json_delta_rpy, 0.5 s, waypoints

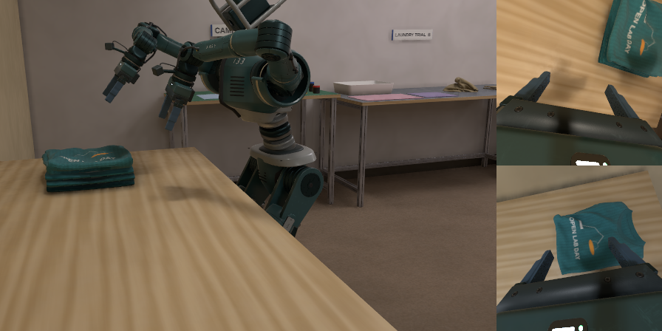R 511 -114 1087, 59 -15 -79, -16 -98 7, 104. L 402 134 1031, 35 -22 -91, -16 -97 17, 105. Base. Camera 899 1605 1269, -45 -86 -24, -88 47 -1

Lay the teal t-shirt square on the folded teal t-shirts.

{"right": {"position": {"x": -44.4, "y": -59.1, "z": 34.8}, "rotation": {"roll": 4.4, "pitch": -1.3, "yaw": -0.2}, "grip": 1.00}, "left": {"position": {"x": -18.5, "y": 11.1, "z": 15.4}, "rotation": {"roll": 4.9, "pitch": 0.3, "yaw": 0.0}, "grip": 1.00}, "base": {"forward": 0.1, "left": 0.1, "turn_left": 0.0}}
